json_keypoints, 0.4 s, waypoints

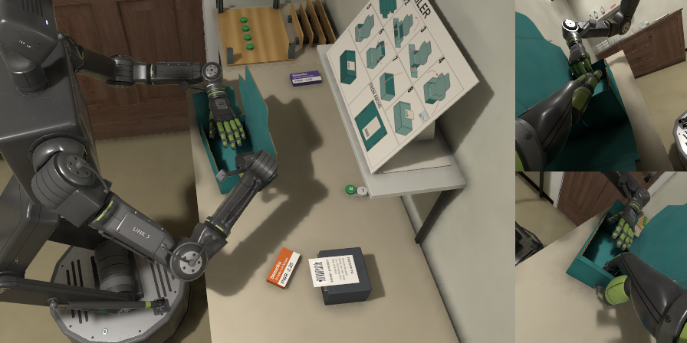R 468 -111 41, -1 -1 -100, 4 100 -1, 4, tips 15 40 122, 21 59 124, 4 60 124, -12 61 121, -27 61 109. L 447 84 8, -17 -46 -87, -9 89 -45, 29, tips 56 -104 74, 26 -143 97, 4 -153 102, -17 -145 97, -40 -123 85. Base. Camera 205 -890 1184, 22 56 -80, 94 -33 2
{"right": {"points": [468.8, -109.9, 160.8, 467.4, -122.8, 40.9, 468.2, -99.0, 40.7], "thumb": [15.0, 40.4, 121.6], "index": [20.7, 58.7, 123.7], "middle": [3.7, 59.8, 123.8], "ring": [-12.2, 61.5, 120.7], "little": [-27.1, 61.5, 109.1]}, "left": {"points": [468.3, 139.6, 112.4, 445.1, 106.0, -3.1, 449.6, 62.1, 19.4], "thumb": [56.0, -104.0, 74.2], "index": [26.4, -143.5, 96.7], "middle": [4.1, -153.4, 102.0], "ring": [-17.4, -144.6, 97.3], "little": [-39.6, -122.7, 85.1]}, "base": [0.0, 0.0, 0.000]}

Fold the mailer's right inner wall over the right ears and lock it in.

{"right": {"points": [469.4, -109.2, 149.8, 468.0, -120.3, 29.9, 468.7, -100.3, 29.7], "thumb": [18.1, 65.5, 109.6], "index": [20.2, 40.6, 115.7], "middle": [4.5, 51.3, 120.2], "ring": [-12.2, 58.6, 119.7], "little": [-27.1, 59.7, 109.1]}, "left": {"points": [469.4, 140.1, 106.2, 443.4, 106.1, -8.6, 448.5, 62.1, 14.1], "thumb": [54.9, -103.4, 74.2], "index": [26.3, -143.6, 96.5], "middle": [4.1, -153.1, 101.5], "ring": [-17.3, -144.6, 97.2]}, "base": [0.0, 0.2, 0.000]}
